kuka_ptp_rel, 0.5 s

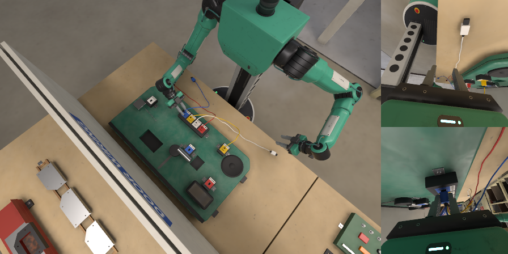R joints 13 16 -18 108 -115 91 124, 489 -67 107, -2 75 -66, -100 -2 1, 21. L joints -52 43 46 118 -79 94 -95, 224 462 126, 2 -67 -74, 100 2 1, 42. Torso joints 719. Base. Camera 788 293 1145, -23 -24 -94, -71 71 0

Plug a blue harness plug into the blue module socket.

R: PTP_REL {A1 -0.41, A2 0.19, A3 -1.08, A4 -1.40, A5 -1.54, A6 -1.11, A7 -1.31}
R: GRIP(0.0)
L: PTP_REL {A1 0.08, A2 0.12, A3 -0.08, A4 -0.03, A5 0.02, A6 -0.01, A7 0.12}
